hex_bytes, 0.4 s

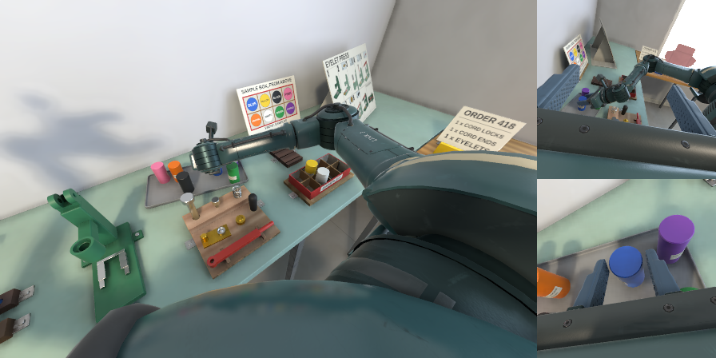R -186 399 495, -22 63 74, 96 0 29, 47. L -399 37 210, 82 7 57, 57 -7 -82, 110. Base. Head -36 45. Camera 467, 0 70 71, 100 0 0

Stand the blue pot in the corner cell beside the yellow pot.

7FB7FE8018008008009FB800800800800800800000800800800800800
